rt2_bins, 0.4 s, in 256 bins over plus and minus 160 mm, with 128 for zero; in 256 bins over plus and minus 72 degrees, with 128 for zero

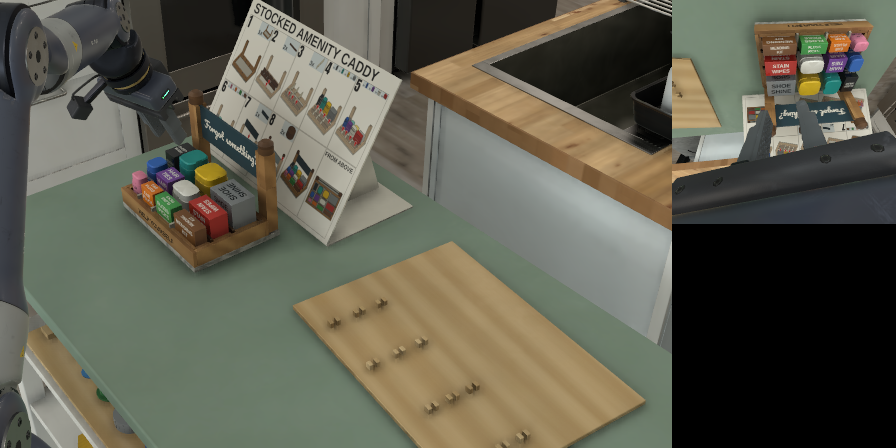R 535 435 250, 42 9 -90, -26 96 -3, 31. Base. Camera -35 -674 963, 51 63 -59, 78 -62 0

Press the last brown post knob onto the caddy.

1 128 128 128 128 128 128 184 128 128 128
